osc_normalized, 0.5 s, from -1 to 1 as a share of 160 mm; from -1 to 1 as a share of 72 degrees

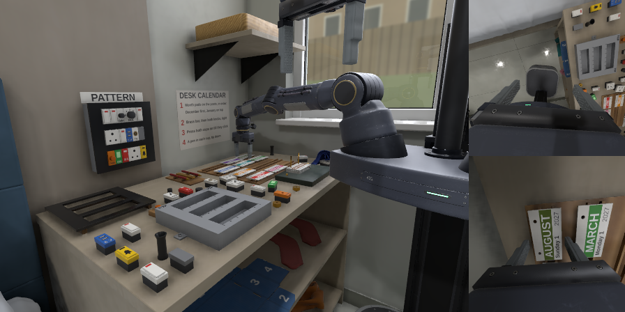R 20 -845 806, 0 0 -100, -31 95 0, 72. L 444 -35 1147, 0 0 -100, 0 -100 0, 110. Base. Camera 777 249 1093, -53 -82 -21, -84 54 -3

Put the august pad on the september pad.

[0.001, 0.000, 0.004, 0.002, 0.001, 0.000, -0.02, 0.000, 0.000, 0.000, 0.000, 0.000, 0.000, -1.00, 0.000, 0.000, 0.000]
